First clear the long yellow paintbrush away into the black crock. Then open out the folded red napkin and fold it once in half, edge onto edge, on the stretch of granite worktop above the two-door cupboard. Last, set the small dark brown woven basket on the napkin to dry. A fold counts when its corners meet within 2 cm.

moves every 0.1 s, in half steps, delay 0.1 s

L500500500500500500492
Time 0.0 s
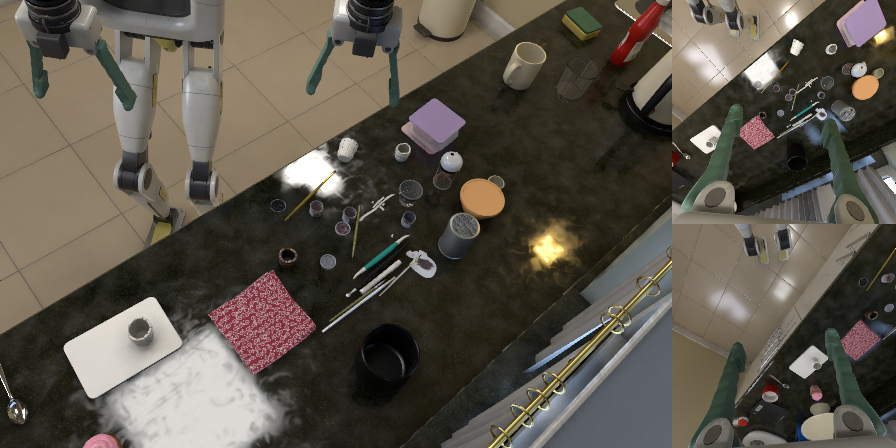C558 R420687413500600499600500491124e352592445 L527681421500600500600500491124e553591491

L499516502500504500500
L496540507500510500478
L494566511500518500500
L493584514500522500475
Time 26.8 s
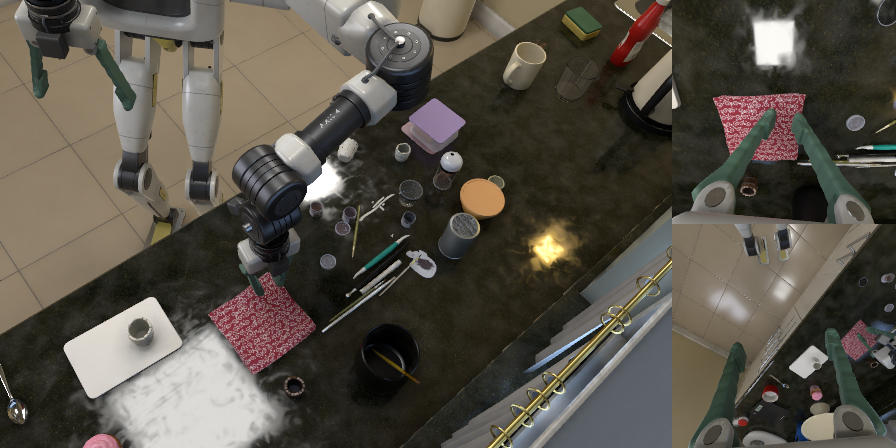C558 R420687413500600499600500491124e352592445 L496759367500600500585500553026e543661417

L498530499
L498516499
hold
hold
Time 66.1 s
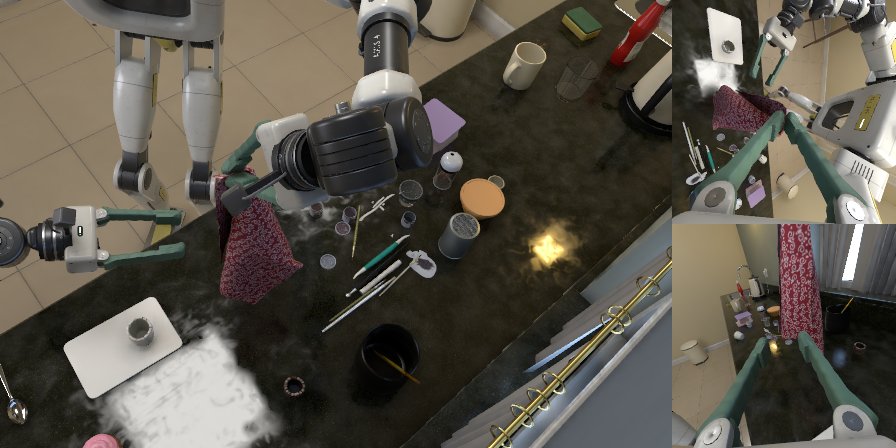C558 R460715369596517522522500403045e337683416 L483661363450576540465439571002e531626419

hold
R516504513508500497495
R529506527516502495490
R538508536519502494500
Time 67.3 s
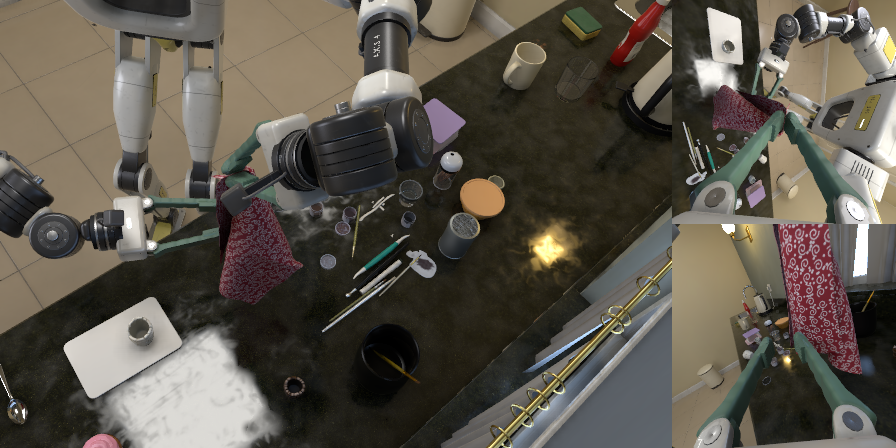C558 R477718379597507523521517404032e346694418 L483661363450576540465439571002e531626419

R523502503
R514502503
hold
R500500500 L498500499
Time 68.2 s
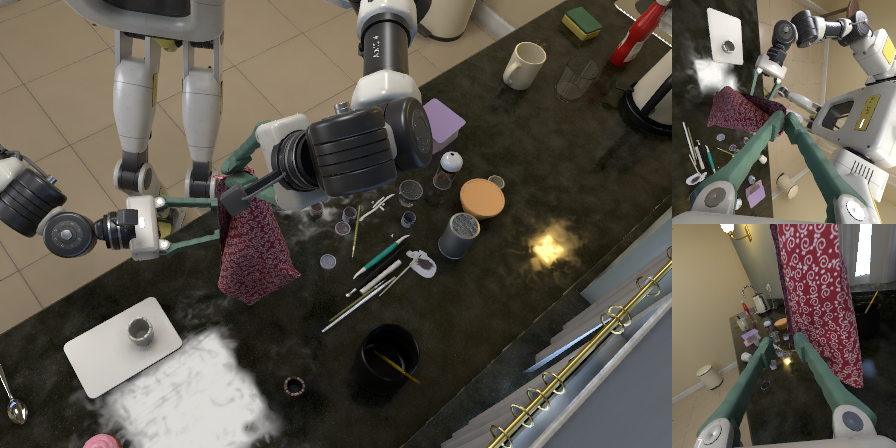C558 R481718379597507523521517404032e350694419 L483661362450576540465439571002e531626419

hold
hold
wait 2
R508500502
R517502507500500500495
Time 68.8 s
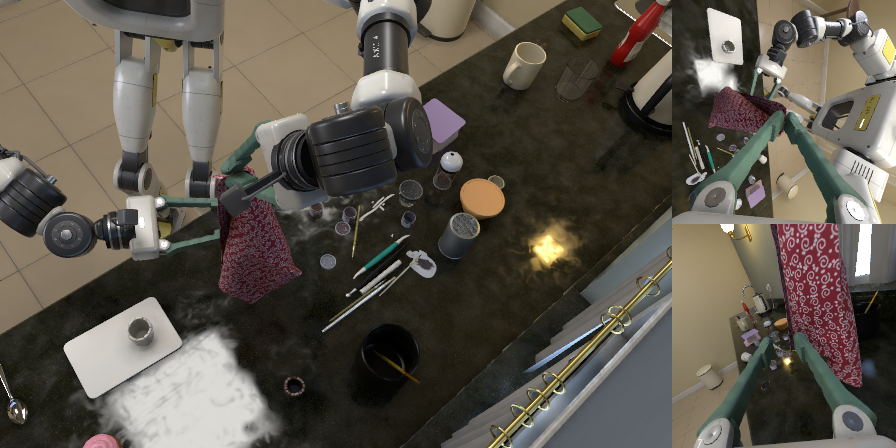C558 R481718379597507523521517404032e350694419 L483661363450576540465439571002e531626419

R521502507
R523502503500500500483
R522502498
R518502496500500500478
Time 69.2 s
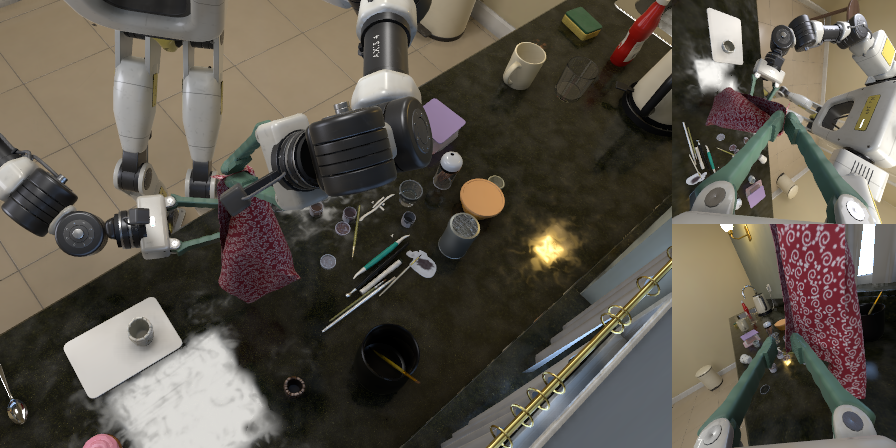C558 R486719380597507523521517404016e354694419 L483661363450576540465439571002e531626419

R512504490
R508502489
R505500491
R502500496
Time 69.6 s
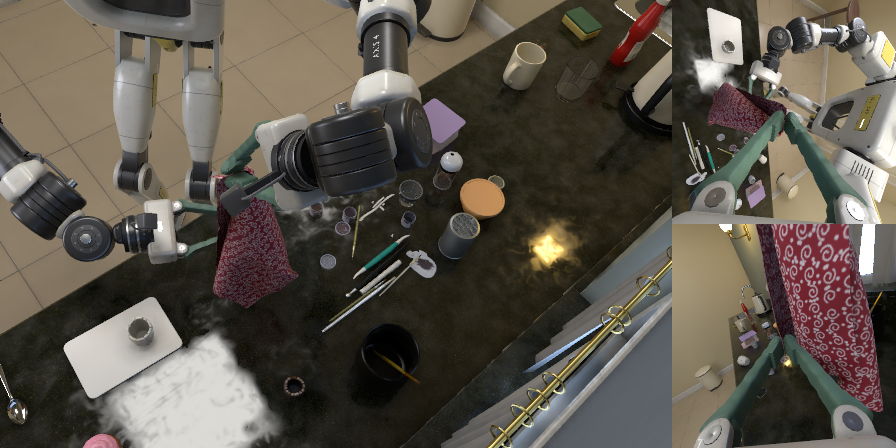C558 R488719378597507523521517404001e359693419 L483661362450576540465439571002e531626419

hold
hold
hold
hold
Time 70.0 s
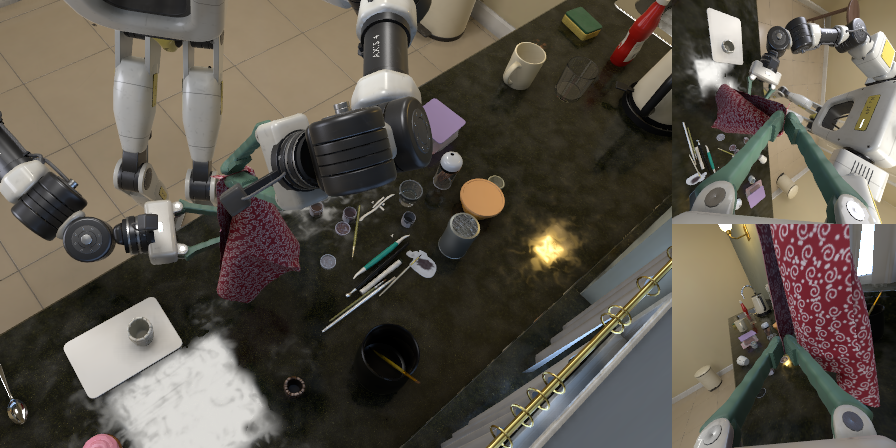C558 R488719378597507523521517404001e360693420 L483661363450576540465439571002e531626419

hold
hold
hold
hold
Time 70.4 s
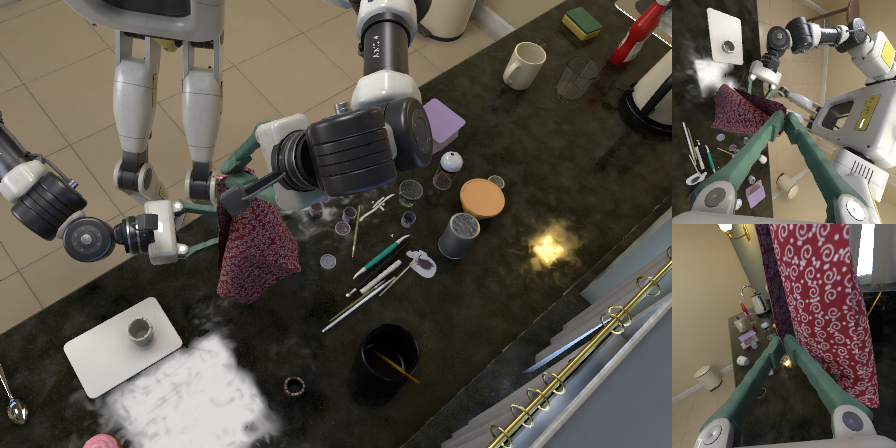C558 R488719378597507523521517404001e359693420 L483661362450576540465439571002e531626419

hold
hold
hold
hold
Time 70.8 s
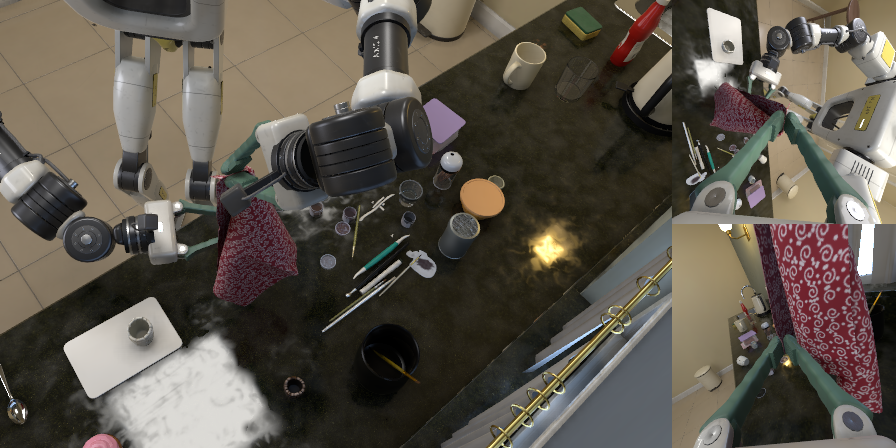C558 R488719378597507523521517404001e359693420 L483661362450576540465439571002e531626419

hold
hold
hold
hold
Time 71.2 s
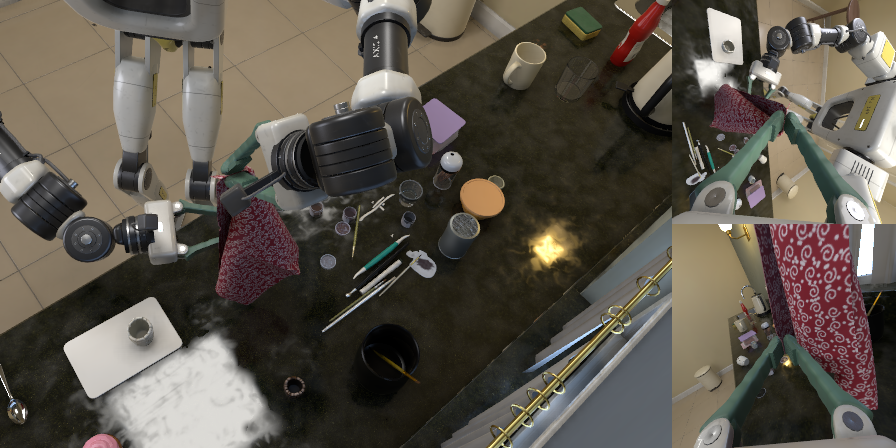C558 R488719378597507523521517404001e359693420 L483661362450576540465439571002e531626419

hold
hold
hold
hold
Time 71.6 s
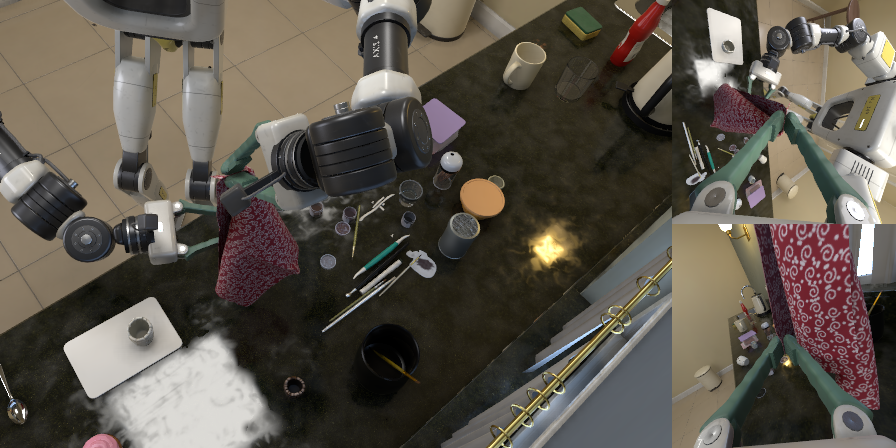C558 R488719378597507523521517404001e359693420 L483661362450576540465439571002e531626419

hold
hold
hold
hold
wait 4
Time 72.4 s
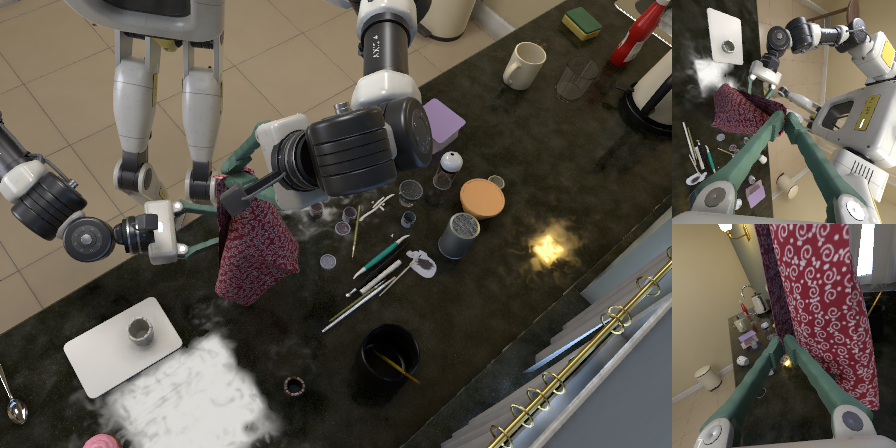C558 R488719378597507523521517404001e359693420 L483661362450576540465439571002e531626419

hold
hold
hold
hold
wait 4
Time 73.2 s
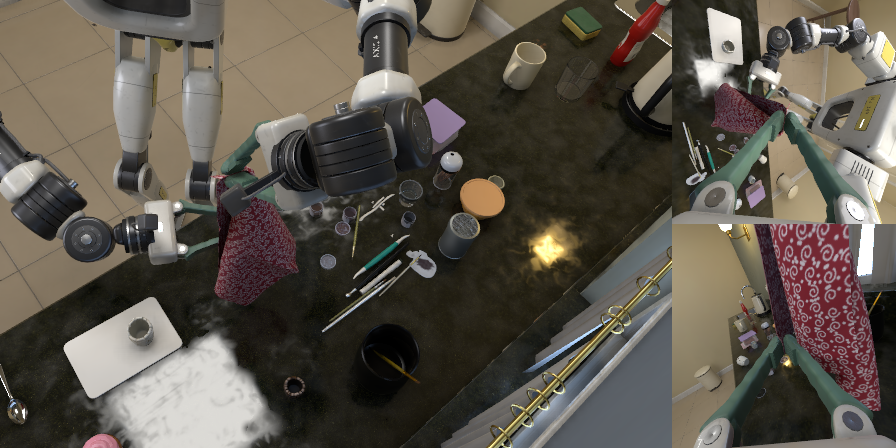C558 R488719378597507523521517404001e359693420 L483661362450576540465439571002e531626419

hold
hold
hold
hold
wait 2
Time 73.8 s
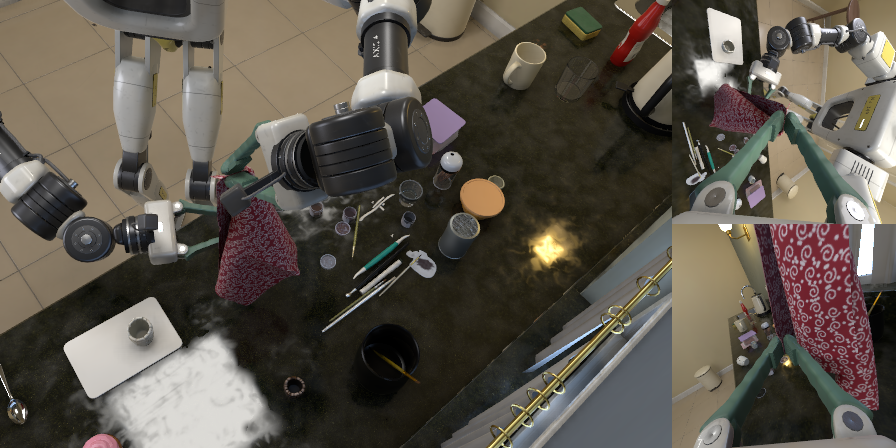C558 R488719378597507523521517404001e359693420 L483661362450576540465439571002e531626419

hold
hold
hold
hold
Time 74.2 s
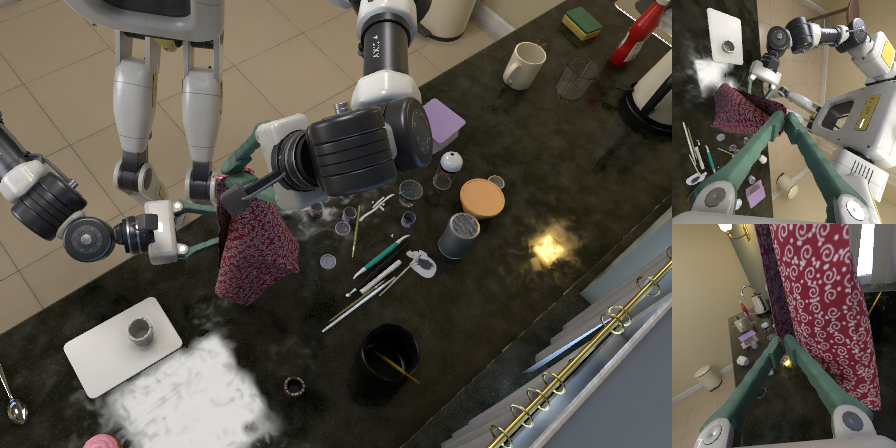C558 R488719378597507523521517404001e359693420 L483661362450576540465439571002e531626419

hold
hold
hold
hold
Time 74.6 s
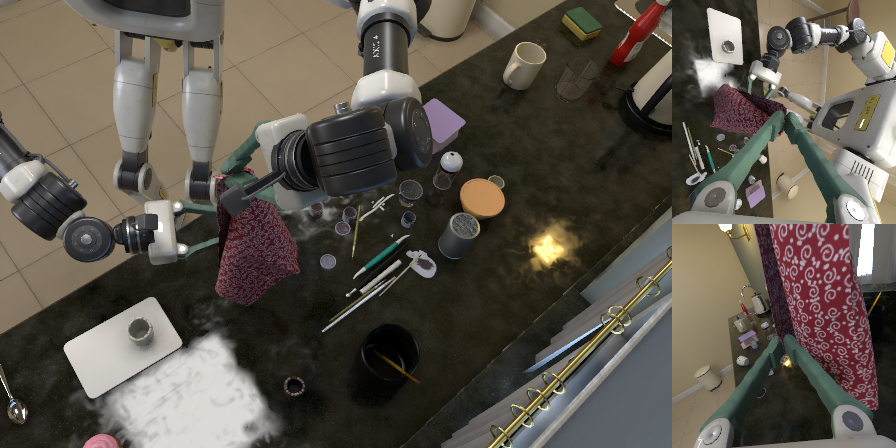C558 R488719378597507523521517404001e359693420 L483661362450576540465439571002e531626419

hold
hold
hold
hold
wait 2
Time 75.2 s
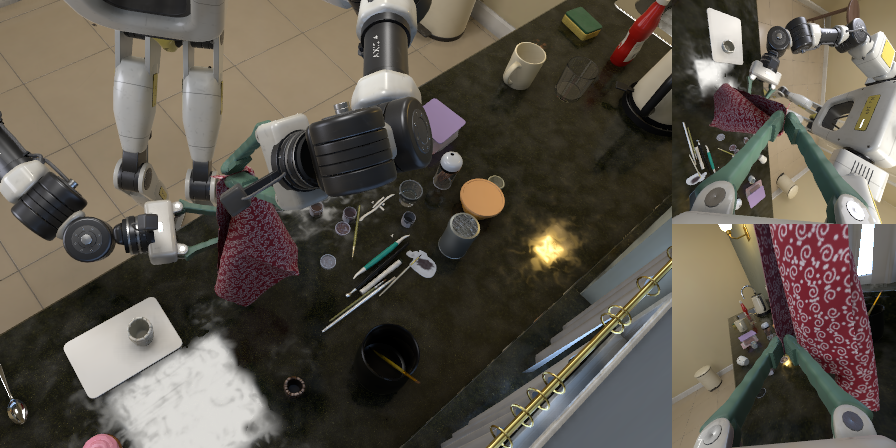C558 R488719378597507523521517404001e359693420 L483661362450576540465439571002e531626419

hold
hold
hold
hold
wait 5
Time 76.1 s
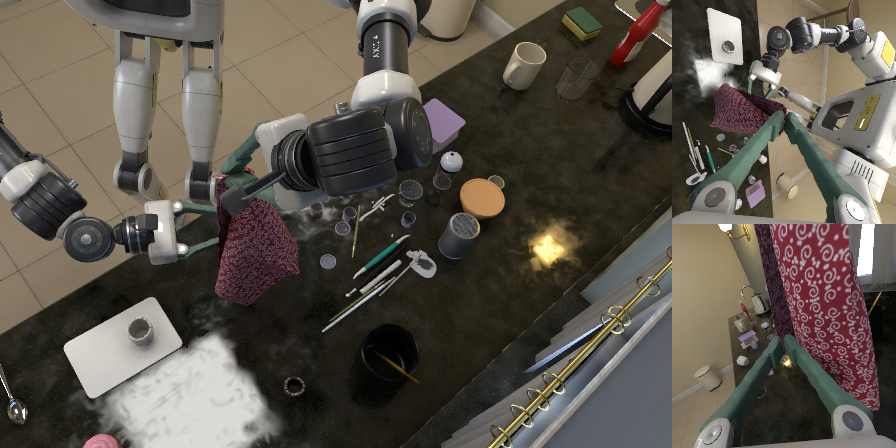C558 R488719378597507523521517404001e359693420 L483661362450576540465439571002e531626419

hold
R496498503499502502500 L500500500497498501500
R493496505498504504500 L502500501497494501500
R486494509497504505500 L503500499498488504500e518478521
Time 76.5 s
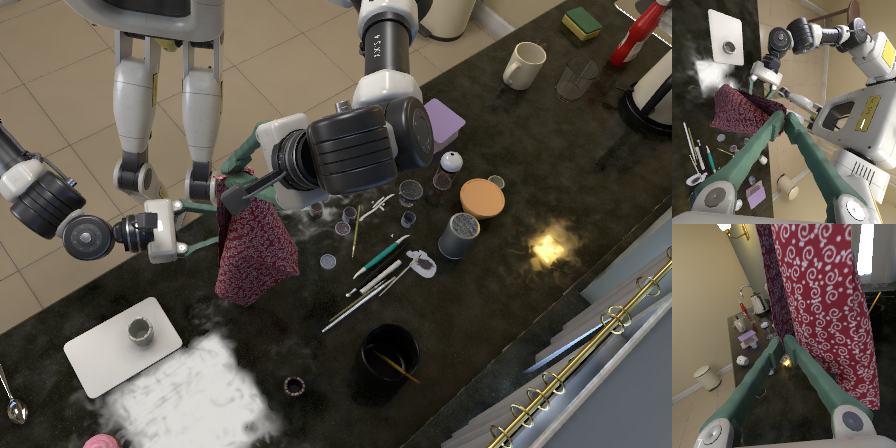C558 R488719379597508522520517404001e358693419 L483661362449577539465440572002e531626419

R483492511499506506500 L503502499496482503500
R476488515498508508500 L505502498494476503500
R472484519494510511500 L505502496493474505500
R471484521494510511500 L505502496493472505500
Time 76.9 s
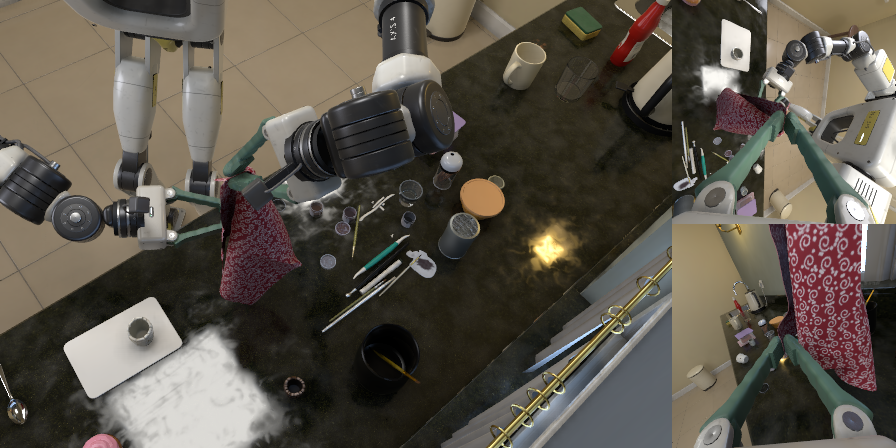C558 R484717381598513516514516402001e348693418 L484662362442576529456441568002e535620424

R471484521494508511500 L505504496493470505500
R471486516494508511500 L501500498494474506500
R476486512495508509500 L502498496494478506500e495440547
R480490512496506507500 L503502495494480503500e502436560
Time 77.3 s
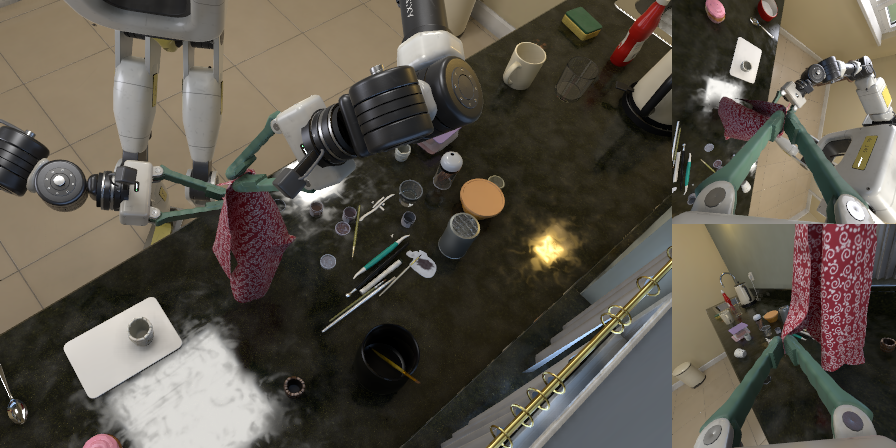C558 R477714385597521509506513401001e336689417 L484662361435574513446442561002e537611432

R480488512496506507500 L507504495495480502500
R476486512497508510500 L506506494495476502500e502456551
R468480513496510512500 L501504489494470503500e505456555
R463478514497512514500 L502506488494466503500e504462552
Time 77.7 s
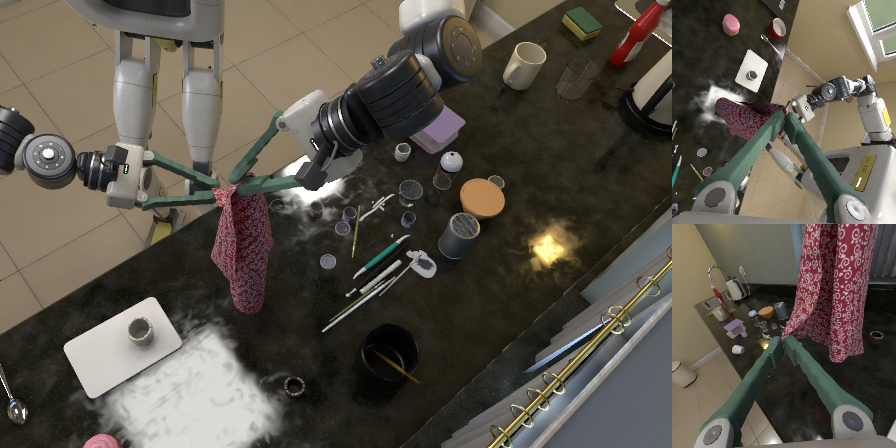C558 R472711388596528502499510401001e329686417 L485663360431573499438442553002e538600443

R462478512499514515500 L501508485494464503500e502470544
R462474507499516515500 L500508479496464503500e504478536
R462472503501516516500 L499510477500466504500e507486529
R462472498504518518500 L498510474503468504500e510494519
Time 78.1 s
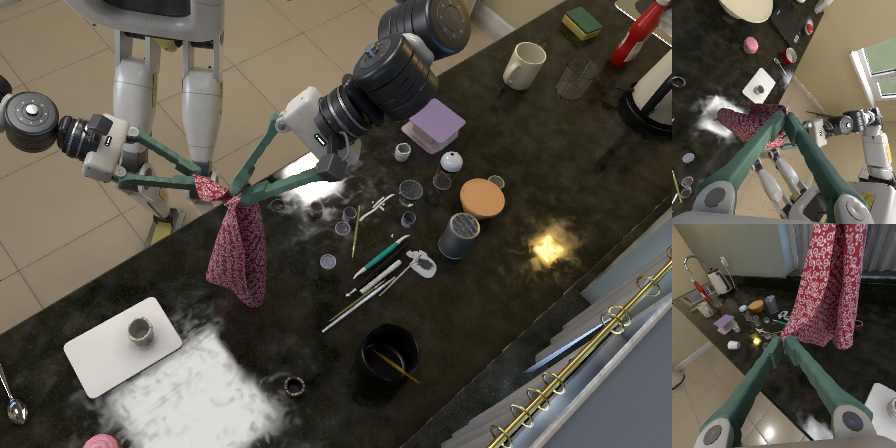C558 R464705390592538491487508401001e320678418 L485665356432570479428441537002e539594452

R463474496506518519500 L495512470503468504500e511500513
R463474494507518517500 L494512469505470503500e509504505
R462472491509518518500 L492514469506470501500e505506498
R464470488509520518500 L490514468506470501500e504508493
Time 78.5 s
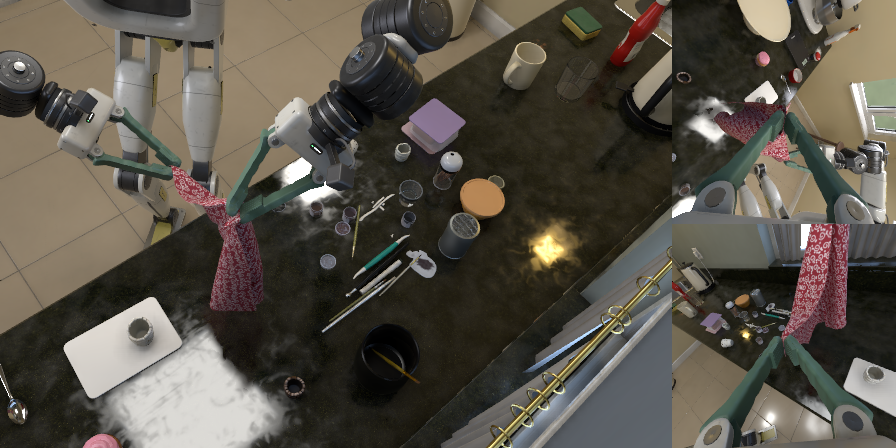C558 R456700389585550481473510404001e316666418 L484667350436569466423438518002e541594455

R465472486510520519500 L488516467508470502500e502510488
R467474485511520517500 L488516467508472502500e499510484
R469474481511520517500 L488516467508472502500e497510480
R469474481511520517500 L488518467506472501500e495510479
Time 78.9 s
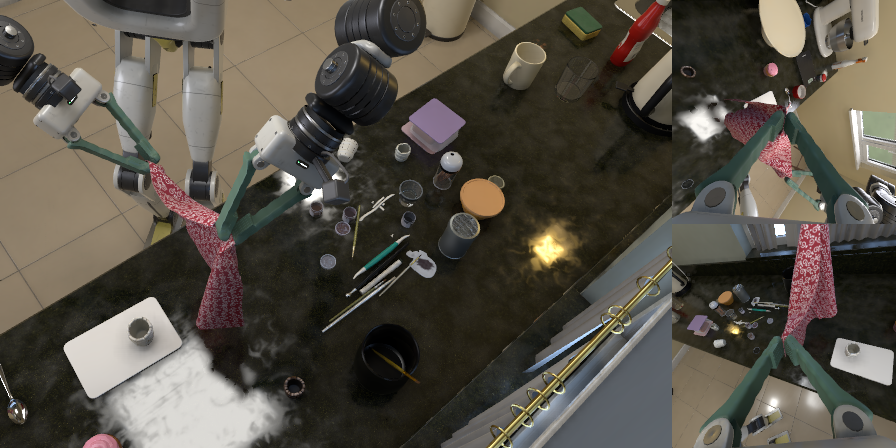C558 R448694386574561474458513410001e317652418 L482671343444571458422437498002e542596452

R471474482511518517500 L487518468505472498500e493510478
R472478481509518516500 L486520470505472498500e490510477
R475480480510518515500 L485520472505472498500e486510475
R475480480510518515500 L483520473504472500500e484510474
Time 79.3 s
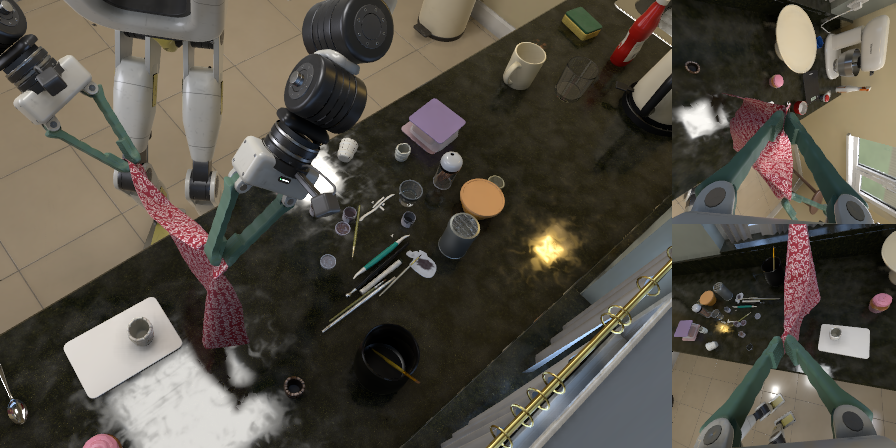C558 R442688382563572469444514418001e321640419 L479675336453573450425438479002e541599447

R475480478509518514500 L484520474504472497500e483510473
R479484480509516514500 L485518476504474497500e484510471
R482486483508514511500 L487518477503476499500e484512471
R485486485506512510500 L490516481503480499500e484510475
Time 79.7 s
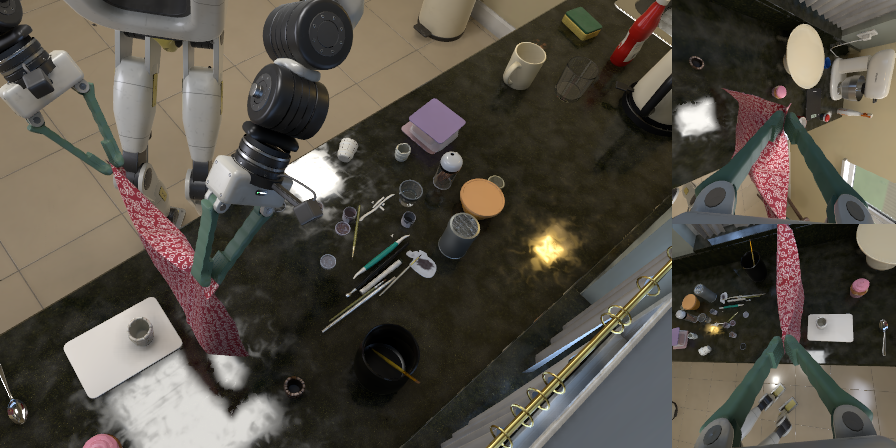C558 R437684377551580468433513427001e326631421 L476679331464575444430439462002e537601441

R486492488504512509500 L491516486503484499500e484510478
R489492490503510506500 L491508491501488498500e488508485
R494494494503506504500 L495506493501492498500e493508487
R497498496503504504500 Le497506492
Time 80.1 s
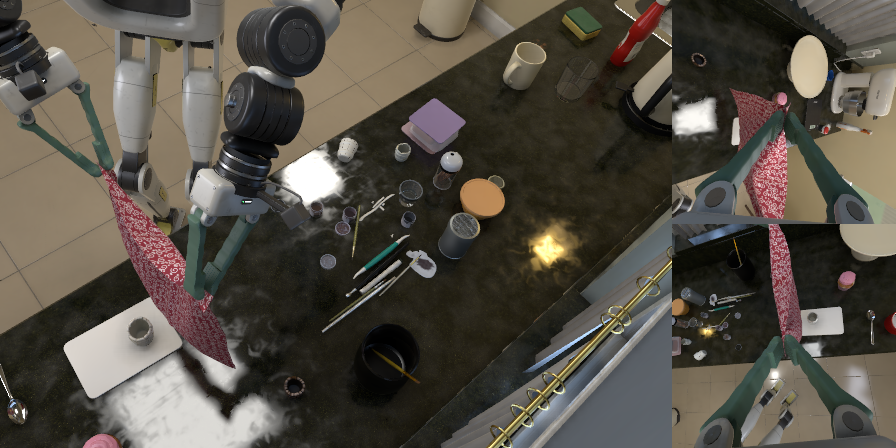C558 R435683375545583467427512432001e331626422 L474682328471576442434440454002e534603437

R499498497 L499500497500498500500
hold
hold
hold
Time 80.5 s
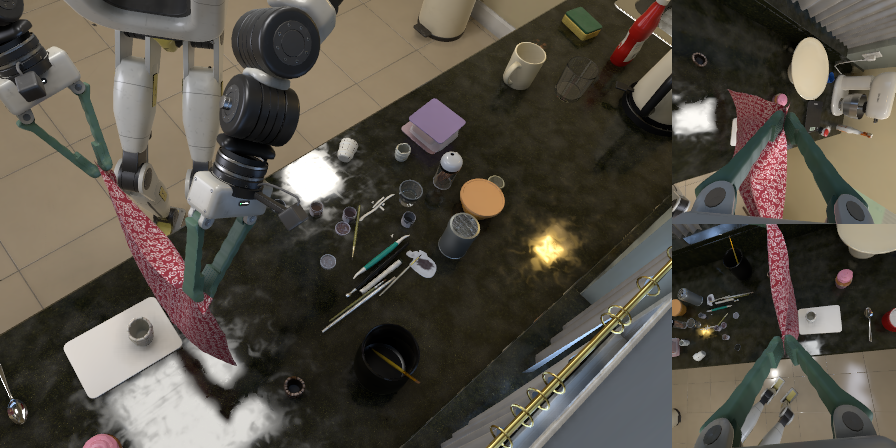C558 R434682375543584467426512433001e332625422 L474682327472576442435441453002e534604436

hold
hold
hold
hold
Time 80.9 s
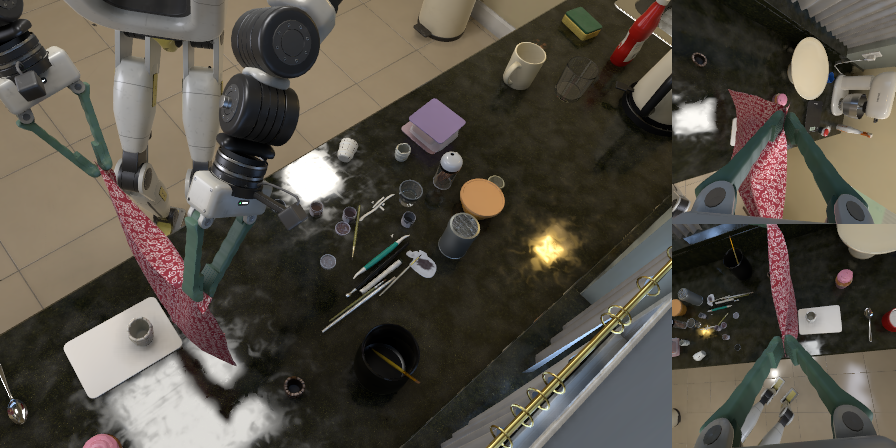C558 R434682375543584467426512433001e332625422 L474682327472576442435441453002e534604436

hold
hold
hold
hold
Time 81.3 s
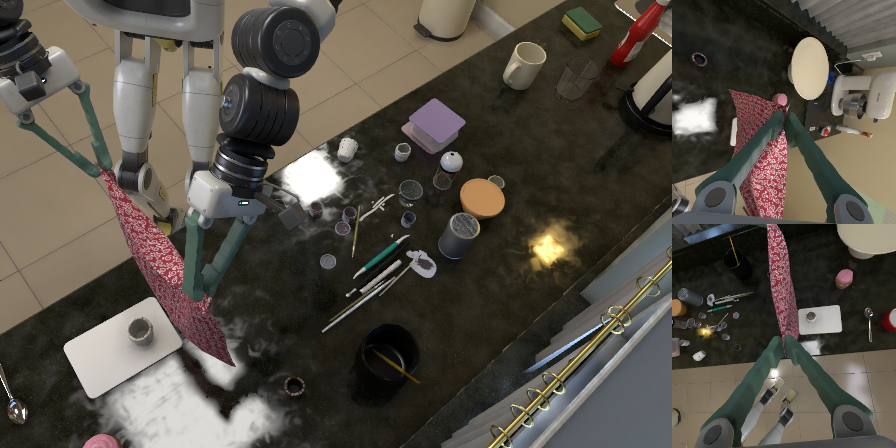C558 R434682375543584467426512433001e332625422 L474682327472576442435441453002e534604436

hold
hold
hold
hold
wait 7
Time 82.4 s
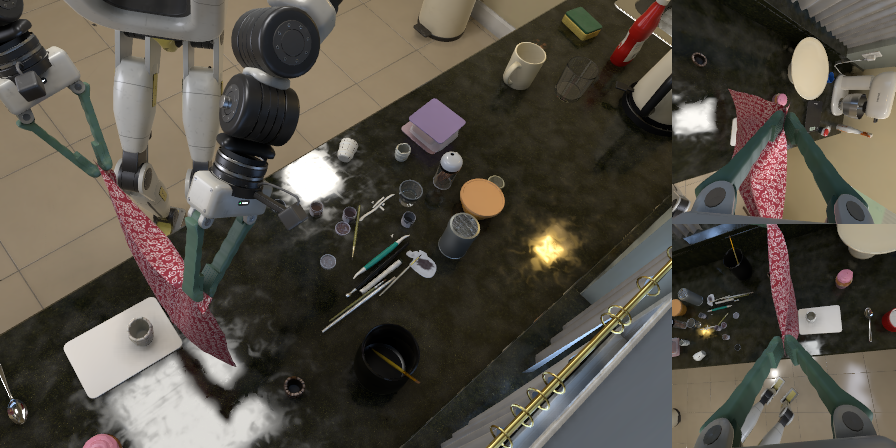C558 R434682375543584467426512433001e332625422 L474682327472576442435441453002e534604436

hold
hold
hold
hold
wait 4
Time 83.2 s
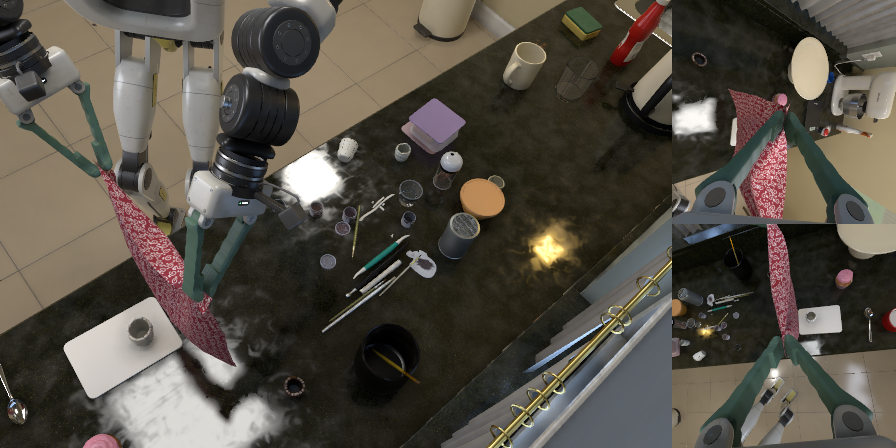C558 R434682375543584467426512433001e332625422 L474682327472576442435441453002e534604436

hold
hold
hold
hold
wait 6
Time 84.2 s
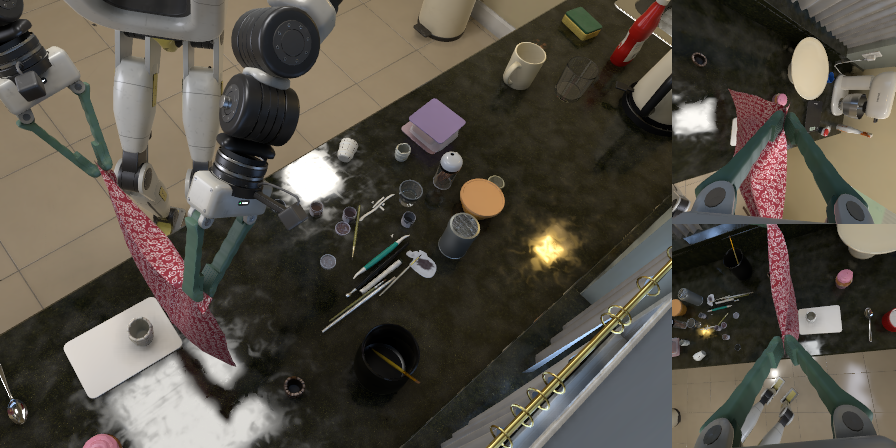C558 R434682375543584467426512433001e332625422 L474682327472576442435441453002e534604436

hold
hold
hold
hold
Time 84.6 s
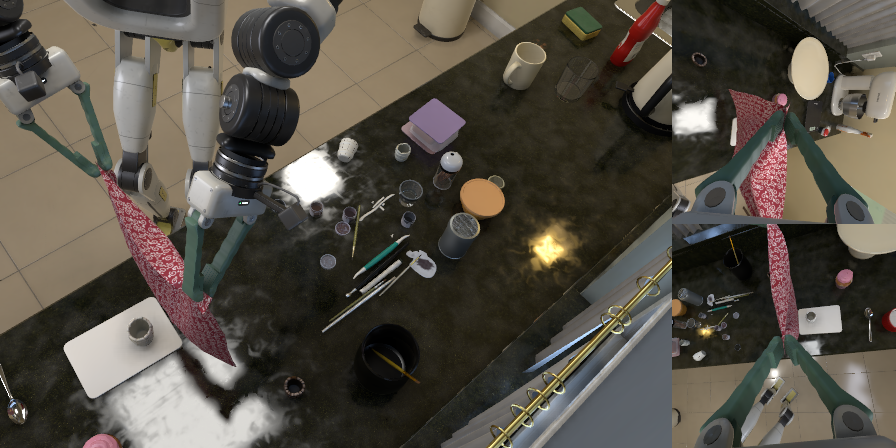C558 R434682375543584467426512433001e332625422 L474682327472576442435441453002e534604436

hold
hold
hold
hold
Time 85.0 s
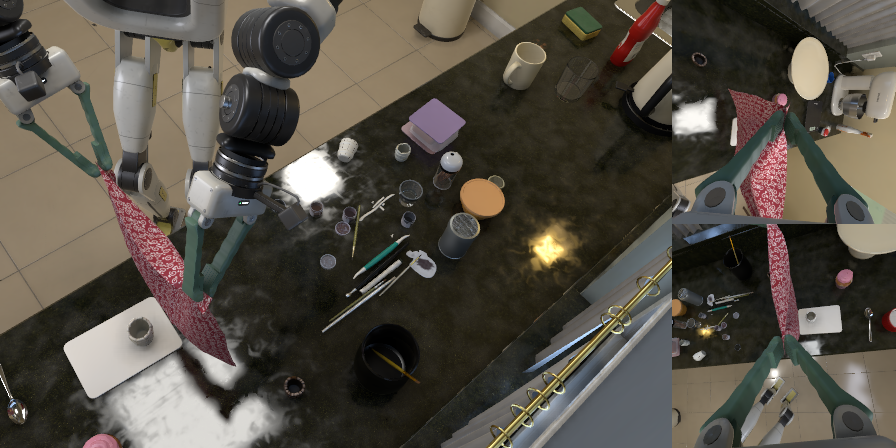C558 R434682375543584467426512433001e332625422 L474682327472576442435441453002e534604436

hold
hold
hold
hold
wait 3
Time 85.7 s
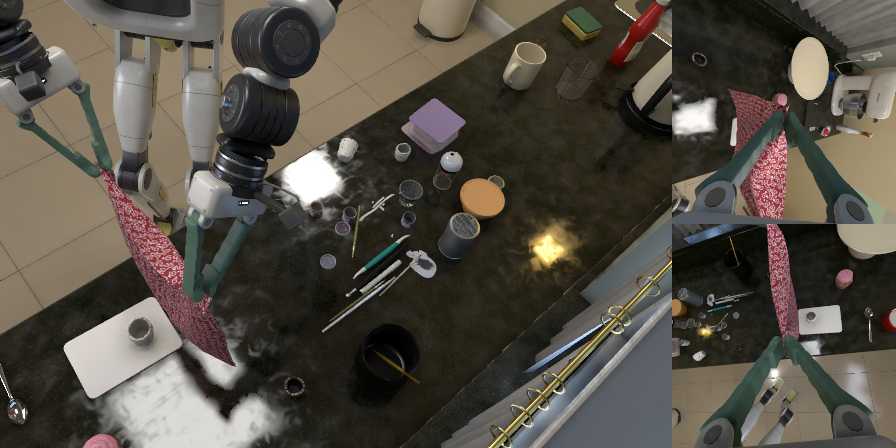C558 R434682375543584467426512433001e332625422 L474682327472576442435441453002e534604436

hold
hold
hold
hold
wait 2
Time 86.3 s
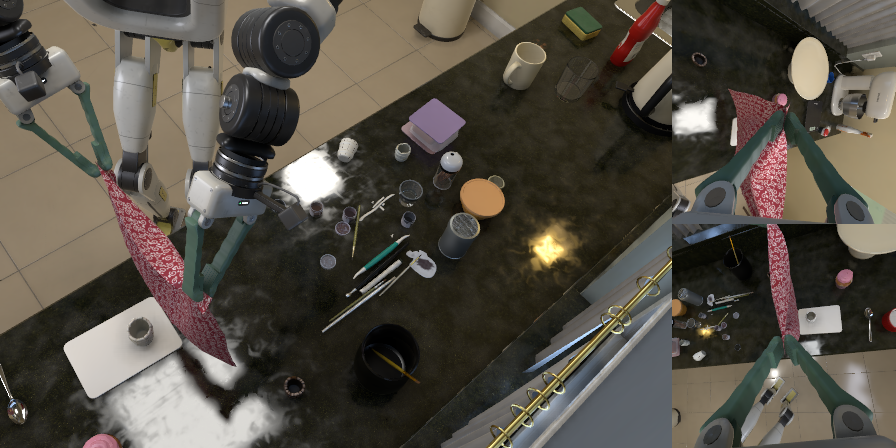C558 R434682375543584467426512433001e332625422 L474682327472576442435441453002e534604436

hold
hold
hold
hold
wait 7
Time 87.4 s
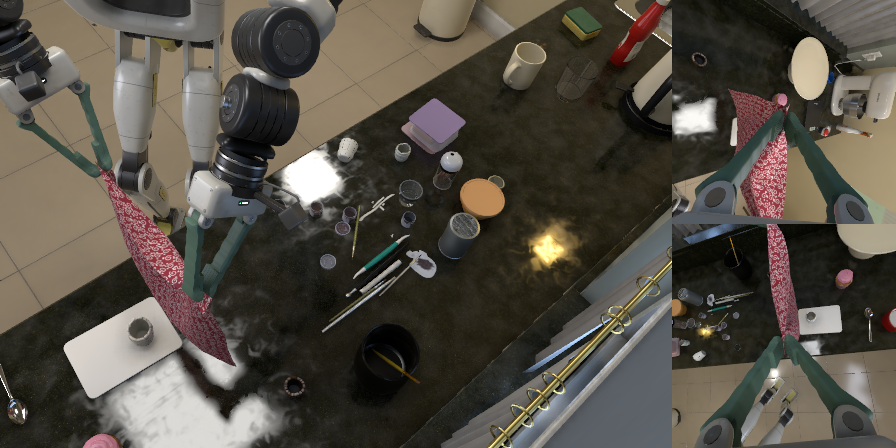C558 R434682375543584467426512433001e332625422 L474682327472576442435441453002e534604436

R496506498 L497508496
R494512494 L492518494502500501500e503518486
R491520491502500501500 L486530488e507534474
R488528489 L483542484e505542469
